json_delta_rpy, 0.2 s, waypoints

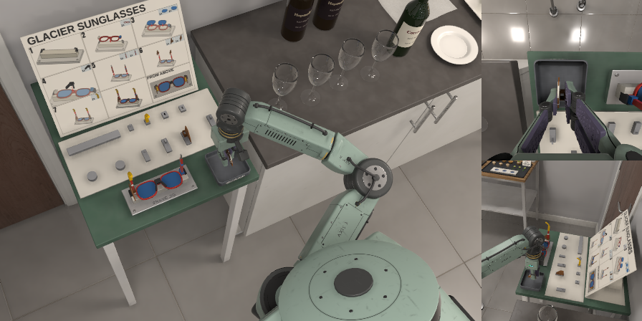R 639 -156 52, 0 0 -100, 18 98 0, 11. Camera 149 320 1372, 31 -34 -89, -61 -79 9

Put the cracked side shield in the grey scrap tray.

{"arm": {"position": {"x": 0.9, "y": 0.4, "z": -12.0}, "grip": 0.00}}
